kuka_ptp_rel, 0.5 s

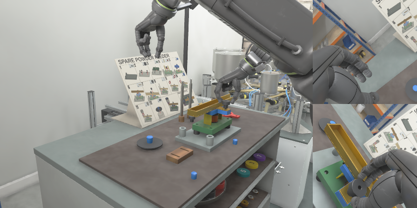R joints 116 55 -118 139 56 -59 74, 428 -123 149, 4 2 -100, 93 37 5, 26, tips 12 20 104, 21 59 106, 5 57 105, -8 35 47, -18 35 42. L joints 135 40 -113 105 91 -71 64, 534 139 320, 0 0 -100, -100 0 0, 25, tips 13 -21 105, 20 -58 105, 5 -58 105, -8 -34 56, -18 -33 50. Torso joints 717. Base. Camera 29 688 397, 64 -71 -29, -75 -67 0

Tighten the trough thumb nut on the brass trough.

R: PTP_REL {A1 -8.61, A2 0.93, A3 7.59, A4 -18.15, A5 55.97, A6 5.50, A7 -92.85}
R: GRIP(31.5)
R: SET_index({index_x -1.0, index_y 0.1, index_z 0.0})
R: SET_middle({middle_x 0.0, middle_y 1.3, middle_z 0.0})
R: SET_ring({ring_x 0.2, ring_y 0.1, ring_z 7.1})
R: SET_little({little_x 0.9, little_y -3.2, little_z 6.1})
L: PTP_REL {A1 -0.14, A2 0.06, A3 -0.10, A4 0.04, A5 -0.14, A6 0.16, A7 0.02}
L: GRIP(25.1)
SET_torso({t1 1.2})
